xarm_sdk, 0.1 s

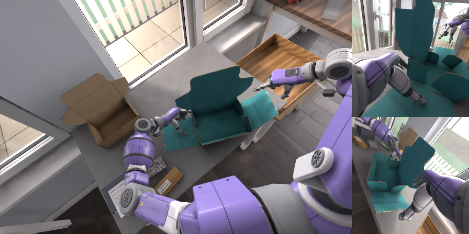R 449 -152 155, 8 13 -99, 53 84 15, 63, tips 16 -5 124, 14 103 124, 6 43 74, -10 40 66. L 484 185 25, -28 -68 -67, -76 59 -28, 67, tips 25 11 123, 15 -98 126, 6 -44 74, -10 -40 66. Base. Camera 129 220 795, 46 2 -89, -23 -96 -14
right.set_servo_cartesian([448.8, -151.9, 155.4, 171.4, 0.2, 147.7])
right.set_gripper_position(557)
right.move_thumb(16.0, -4.7, 123.7)
right.move_index(14.4, 103.2, 124.4)
right.move_middle(6.4, 43.2, 73.8)
right.move_ring(-9.7, 40.1, 65.8)
left.set_servo_cartesian([483.7, 185.3, 24.7, -157.4, -43.1, -143.6])
left.set_gripper_position(592)
left.move_thumb(24.8, 10.9, 122.9)
left.move_index(15.2, -98.4, 125.6)
left.move_middle(6.4, -43.6, 74.4)
left.move_ring(-9.6, -40.2, 65.9)
base.move(0.0, 0.0, 0.0)

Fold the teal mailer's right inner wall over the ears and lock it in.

right.set_servo_cartesian([449.5, -151.6, 155.0, 171.4, 0.1, 147.7])
right.set_gripper_position(605)
right.move_thumb(15.0, -10.7, 122.7)
right.move_index(15.5, 105.4, 123.6)
right.move_ring(-9.7, 40.1, 66.2)
left.set_servo_cartesian([481.4, 182.5, 14.9, -155.0, -42.1, -145.2])
left.set_gripper_position(460)
left.move_thumb(1.6, 5.9, 121.9)
left.move_index(17.2, -91.4, 127.6)
left.move_middle(6.4, -42.9, 74.4)
left.move_ring(-9.5, -40.1, 65.9)
base.move(0.0, 0.1, 0.0)
